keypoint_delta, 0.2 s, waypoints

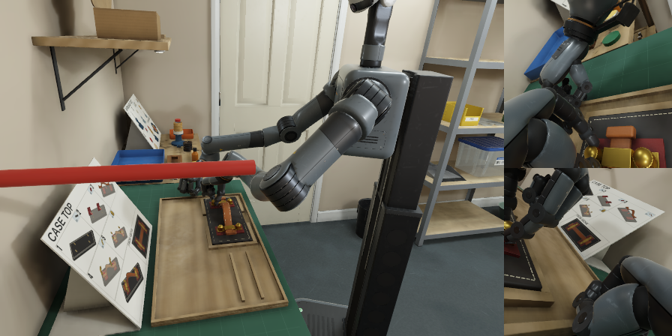R -229 609 1120, -21 91 -37, -45 -42 -79, 0, tips 35 62 81, 22 20 99, 6 44 75, -13 40 67. L -118 575 1051, -4 100 3, 76 4 -65, 2, tips 14 -33 123, 25 -59 125, 6 -44 66, -13 -41 58. Base. Camera 1440, 2 38 92, 100 -5 0

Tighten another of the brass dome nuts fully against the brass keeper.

R501504498502501503498497496t493482506i505560523m500500500r500500501 L497500499497499502504500496t507471488i498528485m500499498r500500499 B500500500
